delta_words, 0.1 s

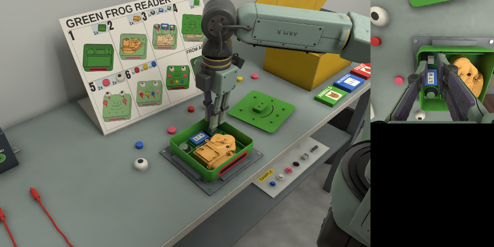R 64 489 616, 0 100 0, 66 0 -75, 16. Camera 555, -1 64 77, 100 1 0

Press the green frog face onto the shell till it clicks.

R right 8 up 19 away 6 tipaway 2 ccw 1 tipleft 1 open 36
